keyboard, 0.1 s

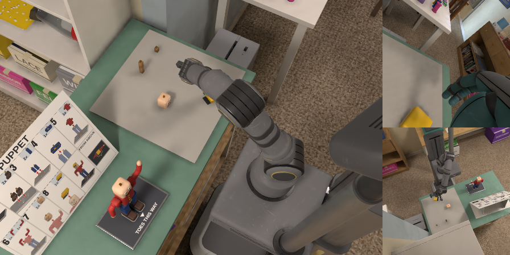R 114 1119 718, 0 100 0, 84 0 54, 58, tips 13 4 104, 18 74 105, 3 75 105. Base. Camera 1198, 3 89 45, 100 -3 0

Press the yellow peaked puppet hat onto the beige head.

> x1
